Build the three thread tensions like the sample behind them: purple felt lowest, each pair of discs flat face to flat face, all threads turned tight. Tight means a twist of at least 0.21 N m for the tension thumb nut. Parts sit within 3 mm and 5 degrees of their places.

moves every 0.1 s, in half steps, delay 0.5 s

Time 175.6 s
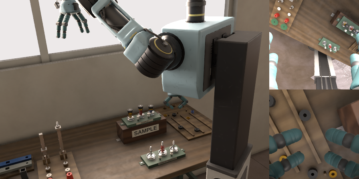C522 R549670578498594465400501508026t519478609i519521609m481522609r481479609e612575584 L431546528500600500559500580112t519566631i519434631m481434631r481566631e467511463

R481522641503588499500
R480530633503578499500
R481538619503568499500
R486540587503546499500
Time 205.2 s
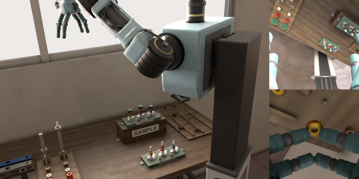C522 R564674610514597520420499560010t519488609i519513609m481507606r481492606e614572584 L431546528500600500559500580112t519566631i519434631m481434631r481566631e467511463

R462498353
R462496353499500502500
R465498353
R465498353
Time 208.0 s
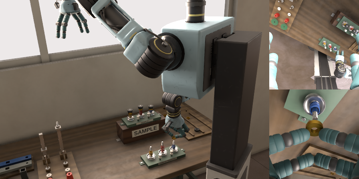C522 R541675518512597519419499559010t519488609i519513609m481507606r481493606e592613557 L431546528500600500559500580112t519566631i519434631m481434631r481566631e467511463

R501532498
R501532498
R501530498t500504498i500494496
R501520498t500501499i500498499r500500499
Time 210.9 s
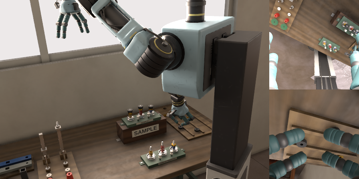C522 R555677551520596518434500575021t519481609i519519609m481518609r481482609e606597572 L431546528500600500559500580112t519566631i519434631m481434631r481566631e467511463

R552512621502524497500
R547516607502520497500
R536518584
R525516557
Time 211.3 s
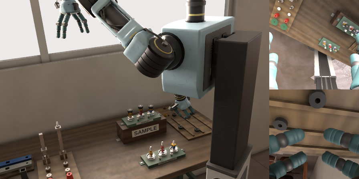C522 R563678571526595516448500585021t519481609i519519609m481518609r481482609e612586578 L431546528500600500559500580112t519566631i519434631m481434631r481566631e467511463

R513510530
hold
R503502502
hold
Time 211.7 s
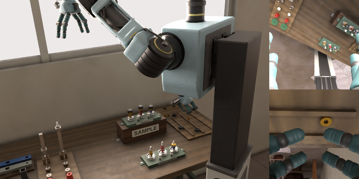C522 R571681590530595513459501591021t519481609i519519609m481518609r481482609e614580580 L431546528500600500559500580112t519566631i519434631m481434631r481566631e467511463

hold
hold
hold
hold
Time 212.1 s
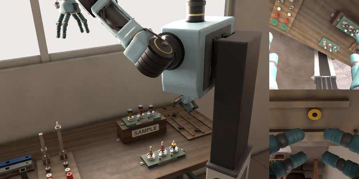C522 R573683595530595512460501592021t519481609i519519609m481518609r481482609e614580580 L431546528500600500559500580112t519566631i519434631m481434631r481566631e467511463

R499498497
R498498496
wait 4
R507512500502498501500
R512528503502496501500
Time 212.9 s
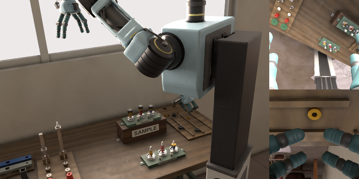C522 R574683595530595513460500592021t519481609i519519609m481518609r481482609e614580580 L431546528500600500559500580112t519566631i519434631m481434631r481566631e467511463

R516546505500494500500
R514556504500492500500e483532493
R509552504e484532492
R504542501
hold
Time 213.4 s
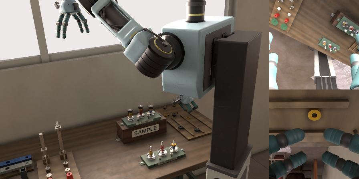C522 R573683595530595513460500592021t519481609i519519609m481518609r481482609e613580580 L431546528500600500559500580112t519566631i519434631m481434631r481566631e467511463

R501512498502502501500t500505500i500495500m500495500r500505500
hold
R502500497500504500500t500505500i500495500m500495500r500505500
R501500496500504500500t500501500i500499500m500495500r500505500
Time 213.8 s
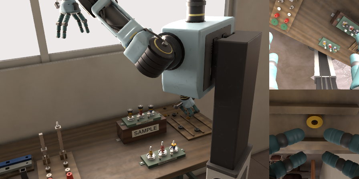C522 R575691597530595514457500590021t519481609i519519609m481518609r481482609e612584579 L431546528500600500559500580112t519566631i519434631m481434631r481566631e467511463

R501500496500504500500t500501499i500499499m500499499r500501499
R499500497500504500500t500502498i500496497m500498498r500502498
R501498498500504500500t500503498m500498498r500502498
R501488498i500495498
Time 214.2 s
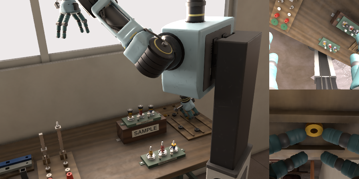C522 R576694597529595514457500590015t519485609i519516609m481515609r481485609e611586578 L431546528500600500559500580112t519566631i519434631m481434631r481566631e467511463

R501476498t500503499m500497499r500503499
R502458497
R502442497t500502499i500497498m500500501r500500501
R501442496i500497498
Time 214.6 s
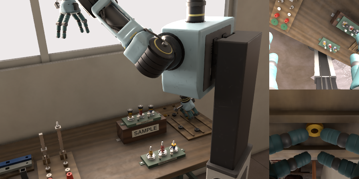C522 R576694597529595513459500591012t519486609i519515609m481512608r481488608e611586578 L431546528500600500559500580112t519566631i519434631m481434631r481566631e467511463

R499452497m500501500r500499500
R499468497t500502499i500496498m500500499r500500499
Ri500497498
Rm500501500r500499500
